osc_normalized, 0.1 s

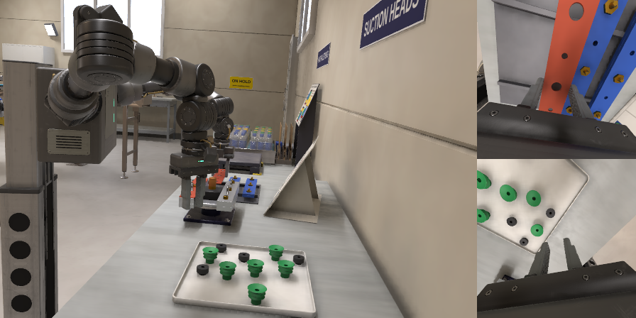R 389 -449 167, 0 0 -100, -84 -55 0, 27. L 545 294 76, 0 0 -100, 97 -25 0, 47. Base. Camera 328 -1397 450, 17 97 -18, 98 -16 7

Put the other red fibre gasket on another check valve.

[0.000, 0.000, 0.000, 0.000, 0.000, 0.000, 0.51, -0.003, -0.114, 0.081, 0.000, 0.000, 0.000, 0.32, 0.000, 0.000, 0.000]
